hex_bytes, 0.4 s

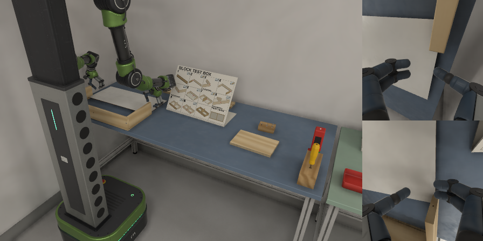R -200 858 1689, -30 94 17, 82 34 -46, 42, tips 0 -31 130, 12 27 130, -12 28 131. L -608 859 1941, 30 94 -17, -82 34 46, 41, tips 0 28 129, 12 -30 130, -12 -29 130. Base. Camera 905, 0 50 86, 100 1 0

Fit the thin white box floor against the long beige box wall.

8057D67CA800800800A6B8008008008008008008008008007F27D87D5800800800A8A800800800800800800800800800800800800
